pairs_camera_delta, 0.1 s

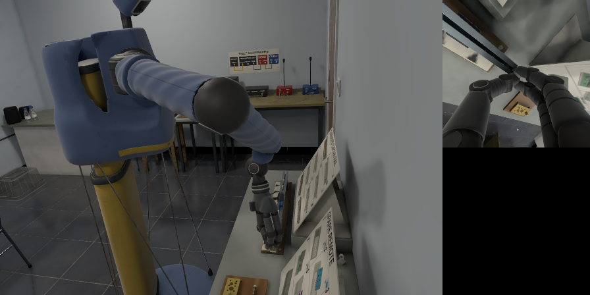R 168 325 1104, 18 98 3, 37 -4 -93, 0, tips 0 -4 174, 15 7 177, -15 4 175. Base. Camera 798, -10 -92 -37

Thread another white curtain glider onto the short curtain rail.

position x=+1 y=+0 z=+2 rotation rx=+3.3 ry=+0.1 rz=-1.2 thumb thumb_x=+0 thumb_y=+22 thumb_z=-13 index index_x=+0 index_y=-19 index_z=-10 middle middle_x=+0 middle_y=-14 middle_z=-8
